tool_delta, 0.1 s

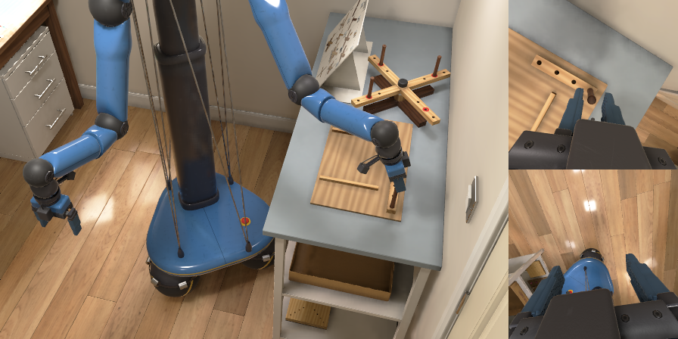R -572 1304 993, 0 100 0, -96 0 29, 94. L 420 1291 1132, 34 94 2, 8 0 -100, 30. Base. Camera 2229, -1 73 68, 100 1 0

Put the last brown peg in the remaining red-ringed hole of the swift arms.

L495500511 B500500500
